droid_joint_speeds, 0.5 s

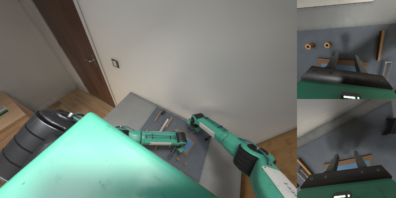R joints 55 3 -101 38 72 -54 -120, 641 -55 51, 5 -1 -100, -25 -97 0, 50. L joints 20 9 -62 77 24 -83 41, 421 3 49, -5 2 -100, 26 97 0, 50. Torso joints 908. Base. Head 32 50. Camera 121 41 935, 54 34 -77, 53 -85 0

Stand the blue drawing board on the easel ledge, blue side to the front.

[0.02, 0.24, 0.03, 0.34, -0.13, -0.06, 0.77, 0.54, 0.14, 0.19, -0.15, 0.09, 0.18, 0.04, -0.57, 0.54, 0.000, 0.000, 0.000, 0.000, 0.00, 0.00]
